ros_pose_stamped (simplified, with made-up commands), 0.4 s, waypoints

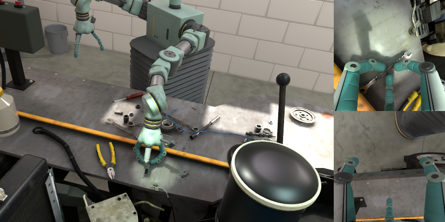R 507 -107 120, 0 0 -100, 0 100 0, 142, tips 0 -82 147, 71 41 147, -71 41 147. L 653 593 -17, 25 22 -94, 69 64 33, 21, tips 0 19 132, 16 -9 132, -16 -9 132. Camera 1146 1161 796, -56 -57 -60, -75 65 9
right_pose: {position: {x: 0.5066, y: -0.1069, z: 0.1201}, orientation: {x: -0.001, y: -1.000, z: 0.001, w: 0.001}}
right_gripper: {position: 0.1421}
right_thumb: {thumb_x: 0.0000, thumb_y: -0.0818, thumb_z: 0.1467}
right_index: {index_x: 0.0707, index_y: 0.0408, index_z: 0.1467}
right_middle: {middle_x: -0.0707, middle_y: 0.0408, middle_z: 0.1467}
left_pose: {position: {x: 0.6535, y: 0.5926, z: -0.0168}, orientation: {x: 0.396, y: 0.903, z: 0.153, w: 0.070}}
left_gripper: {position: 0.0212}
left_thumb: {thumb_x: 0.0000, thumb_y: 0.0193, thumb_z: 0.1323}
left_index: {index_x: 0.0159, index_y: -0.0085, index_z: 0.1321}
left_middle: {middle_x: -0.0161, middle_y: -0.0090, middle_z: 0.1321}

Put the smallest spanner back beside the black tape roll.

right_pose: {position: {x: 0.5069, y: -0.1066, z: 0.1200}, orientation: {x: -0.002, y: -1.000, z: 0.001, w: 0.001}}
left_pose: {position: {x: 0.6538, y: 0.5925, z: -0.0187}, orientation: {x: 0.396, y: 0.903, z: 0.153, w: 0.070}}
left_gripper: {position: 0.0054}
left_thumb: {thumb_x: 0.0000, thumb_y: 0.0109, thumb_z: 0.1327}
left_index: {index_x: 0.0080, index_y: -0.0048, index_z: 0.1326}
left_middle: {middle_x: -0.0087, middle_y: -0.0053, middle_z: 0.1326}
